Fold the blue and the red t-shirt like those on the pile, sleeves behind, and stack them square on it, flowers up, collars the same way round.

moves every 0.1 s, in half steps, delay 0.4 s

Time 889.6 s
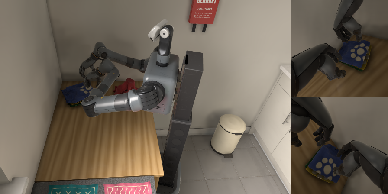C540 R412739587497600504411499454037t517520624i526573624m506574625r485574621e513728612 L426739563497600505599504485038t517480623i526426625m506426625r485426621e444699465

hold
hold
B499500500
B493500500
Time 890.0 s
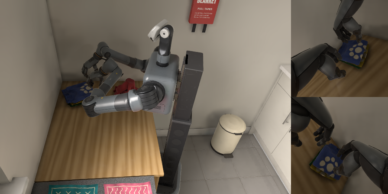C540 R416738587497600504411500454037t517520624i526573624m506574625r485574621e517729613 L430738563497600504599504485038t517480623i526426625m506426625r485426621e444700466

B481500500
B466500497
B454501491
B446501489
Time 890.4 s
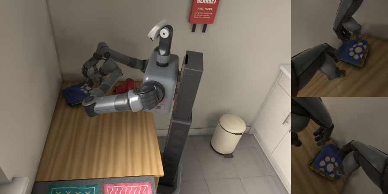C540 R416738586498600504411500454037t517520624i526573624m506574625r485574621e517729613 L430738562497600504599503485038t517480623i526426625m506426625r485426621e444700466

R507496501501500502500 B441502491
B440502493
B442502494
B447502497
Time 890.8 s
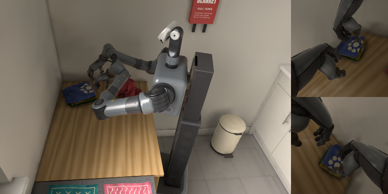C540 R431738582498600504412500453037t517520624i526573624m506574625r485574621e528729610 L444738558497600504599503486038t517480623i526426625m506426625r485426621e458700462

B456502497
B467502499
B481502500
hold
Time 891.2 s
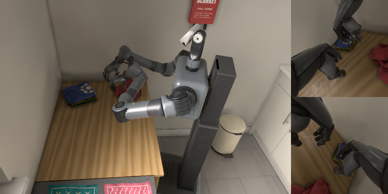C540 R457738579497600504411500454037t517520624i526573624m506574625r485574621e555729606 L471738555497600504599504485038t517480623i526426625m506426625r485426621e483700458

hold
hold
hold
hold
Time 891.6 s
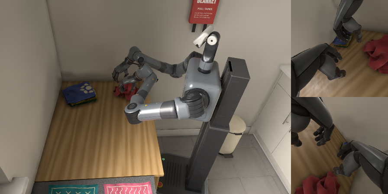C540 R471738578497600504411499455037t517520624i526573624m506574625r485574621e571729604 L484738554497600504599504484038t517480623i526426625m506426625r485426621e498700457

hold
hold
hold
hold
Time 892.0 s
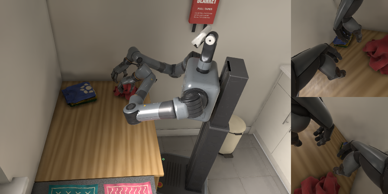C540 R469738577497600504411500454037t517520624i526573624m506574625r485574621e570729604 L483738553497600504599503485038t517480623i526426625m506426625r485426621e498700456

hold
R504502500500504500500t500505500i500497501m500495500r500495500 L498498490t500505500i500495500m500495500r500495500 B500500500
R504504500500510500500 L493496479
R507508501497516499500t500504500i500496500m500496500 L487494466497502499500
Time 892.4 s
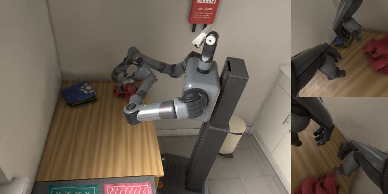C540 R469738577497600504411500454037t517520624i526573624m506574625r485574621e570729604 L483738553497600504599503485038t517480623i526426625m506426625r485426621e498700456

R510510502497522499500t500506499i500496499 L483490457497504497500i500499500
R512512501497528499500t500501500i500498500 L479490450497504497500
R513516500497530499500t500499500 L477490445497504499500
R514516502497530499500 L477490445497504499500e499486444
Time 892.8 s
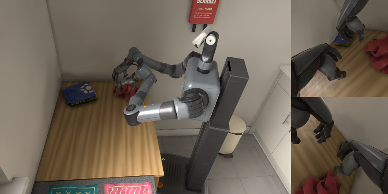C540 R470739577498600504409500459030t517524624i526571625m506570625r485570621e571730603 L482738550497600504599503485045t517484623i526422625m506422625r485422621e498700454

R514516502497530499500 L478490446497504497500
R513518500497532499500 L479490450497504499500
R512516501497532499500 L482494455498504501500
R513516500499532498500 L480496456499504503500
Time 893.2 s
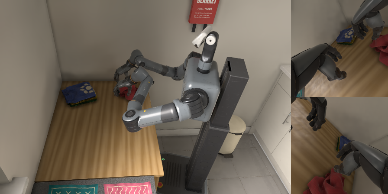C540 R473742578499600502402499479027t517525623i525569625m506569625r485569621e575733601 L477736539499600502598502482047t517485623i526422625m506421625r485421621e497699443

R513516500502530499500 L481496458502504504500
R512518501502530499500 L483496462502504504500
R513518499500532500500 L483496464
R511518500500532500500 L483496464500504504500e512486459
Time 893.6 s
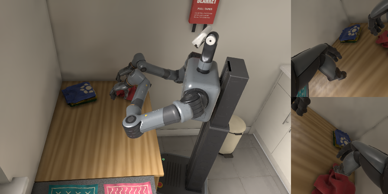C540 R476745578500600500400500503028t517524624i525569625m506569625r485569621e579736597 L473734528499600500598501478047t517485623i526422625m506421625r485421621e498697432

R511518500500530500500 L483498464500504504500e514486458
R513518499500530500500 L483498464502504504500e517490459
R513518499502532499500 L482496464502504504500e517492464
R513518499502532499500 L483496462500504504500e518488461
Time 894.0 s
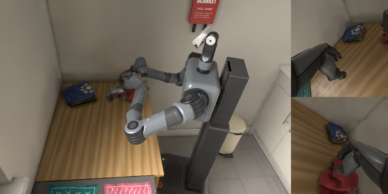C540 R478749578499600500404500527028t517524624i525569625m506569625r485569621e581739593 L468733520496600501597504476047t517485623i526422625m506421625r485421621e501695422

R511520500500532500500 L483496462502504504500
R513522500499532498500 L482494460502506504500
R513524500499530498500 L481494458502506505500
R513524500502530499500 L481496458503508507500
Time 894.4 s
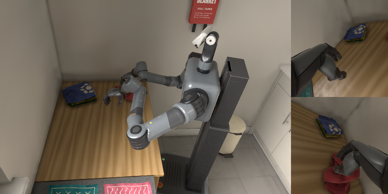C540 R481753578499600500413499549028t517524624i525569625m506569625r485569621e583742589 L465732512493600502596507473047t517485623i526422625m506421625r485421621e504693414

R513524499502532499500 L483496457503510507500
R513526499500532500500 L482494455503510507500
R513528500500530500500 L482494455503508507500
R513524500500528500500 L482494460503508507500
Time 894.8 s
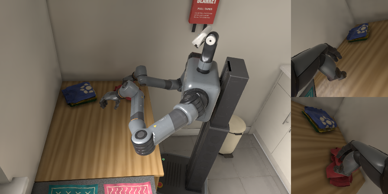C540 R483758578500600500427500568028t517524624i525569625m506569625r485569621e583744583 L460731503489599504594512469047t517485623i526422625m506421625r485421621e509690405

R511522500500524500500 L484496465502506505500
R508518499502518499500 L488498473502504504500e521480479
R504512500502512499500 L492498482502504504500e514482487
R503506501499506498500 L496498491
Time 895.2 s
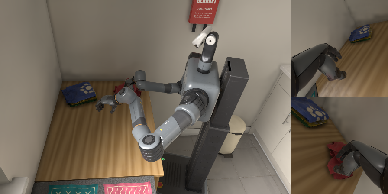C540 R486764578500600500445500583028t517524624i525569625m506569625r485569621e584746578 L456730493484598507591518462047t517485623i526422625m506421625r485421621e517686395

hold
R500500500500500500500
hold
hold
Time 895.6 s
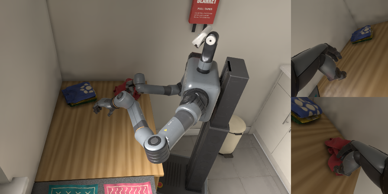C540 R488767578500600500455500590028t517524624i525569625m506569625r485569621e584747574 L454729488481598509589521459047t517485623i526422625m506421625r485421621e522682390

R501502502
R501508502
R502514504
R502518504
R499524503
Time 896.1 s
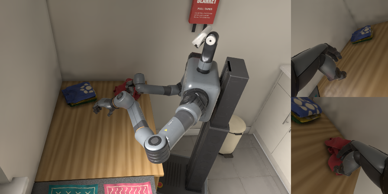C540 R488767578500600500456500590028t517524624i525569625m506569625r485569621e583747574 L454729488481598509589521459047t517485623i526422625m506421625r485421621e522682390

R501526502
R501526502
R501528502e507498506
R500528500
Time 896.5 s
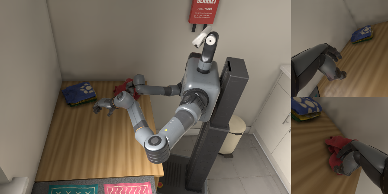C540 R488770579500600500456500590028t517524624i525569625m506569625r485569621e585747574 L454729488481598509589521459047t517485623i526422625m506421625r485421621e522682390

R502526499
R502524499
R500520500
R500516500
